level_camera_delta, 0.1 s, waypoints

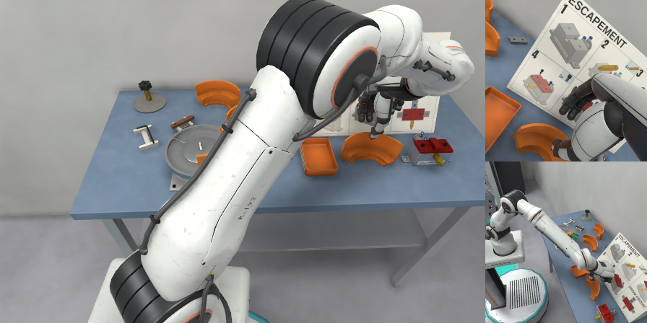R 354 573 655, 0 100 0, -1 0 100, 50, tips 21 31 177, 33 102 178, 9 102 178, -14 57 94, -30 56 84. Base. Camera 1538, -1 74 67, 100 1 0

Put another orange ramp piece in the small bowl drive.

R500504500500498500494t500505500i500496500m500496500r500500500l500500500 B501499500
